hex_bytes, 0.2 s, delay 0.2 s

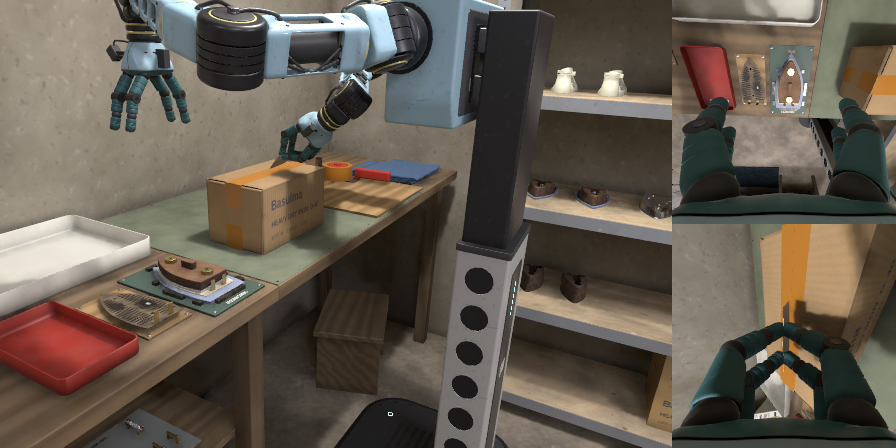R -107 258 1253, -67 64 38, 57 77 -28, 0, tips 19 -5 129, 19 5 130, -19 4 129, -19 -5 130. L -331 143 949, 0 100 0, 47 0 88, 112, tips 19 65 131, 19 -66 131, -19 -65 131, -19 66 131. Base. Camera 472, 1 33 94, 100 -3 0

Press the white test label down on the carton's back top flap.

80387982068D7DF7F7FFF8008008008008008008008008008008008007FF8047FE800800800000800800800800800800800800800800800800800800800
